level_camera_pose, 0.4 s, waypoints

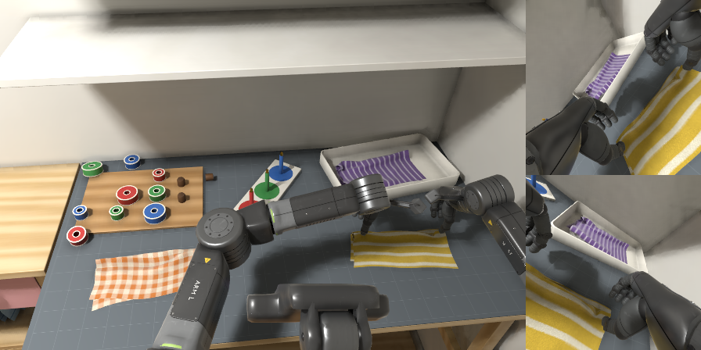R 447 802 726, 0 100 0, 2 0 100, 36, tips 15 22 124, 21 72 125, 4 72 125, -13 73 121, -28 75 109. L 258 801 718, 0 100 0, -25 0 -97, 36, tips 15 -21 124, 21 -72 126, 4 -72 125, -12 -73 121, -28 -75 109. Base. Camera 855, 0 67 74, 100 -1 0
R612700432500600500502500600036t500500500i500500500m500500500r500500500l500500500 L565700429500600500475500403036t500500500i500500500m500500500r500500500l500500500 B500500500

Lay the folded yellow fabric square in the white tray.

R611710431500600500502500600036l501500500 L565710429500600500476500403036
